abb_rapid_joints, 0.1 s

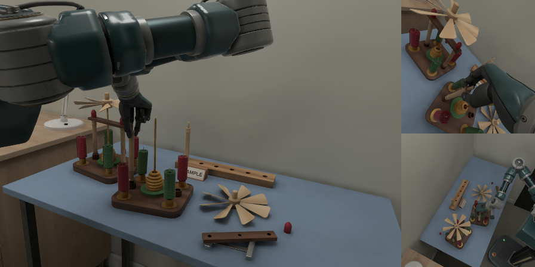R joints 104 24 -108 128 52 -66 87, 417 80 1003, 1 1 -100, 87 49 2, 8, tips 15 34 124, 24 57 125, 6 58 125, -10 43 56, -22 41 51. Torso joints 722. Base. Camera -104 -580 1248, 76 59 -28, 62 -78 6
MoveAbsJ [103.9,24.3,-108.3,128.4,52.3,-65.5,87.5], vmax, fine, tool0;
g_MoveTo 8.0;
Set_thumb [14.8,34.4,124.0];
Set_index [23.9,57.2,125.2];
Set_middle [5.9,57.6,125.4];
Set_ring [-9.9,42.9,55.6];
Set_little [-21.8,41.5,50.9];
Set_torso [722.0];
Set_base [0.0,0.0,0.0];

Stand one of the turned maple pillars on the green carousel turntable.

MoveAbsJ [103.3,24.4,-108.8,128.2,51.3,-65.3,87.5], vmax, fine, tool0;
g_MoveTo 0.0;
Set_thumb [16.1,47.0,119.9];
Set_index [22.2,50.4,122.9];
Set_middle [6.3,51.9,122.2];
Set_ring [-10.1,42.8,55.7];
Set_little [-21.1,40.6,51.8];
Set_base [0.1,0.0,0.0];
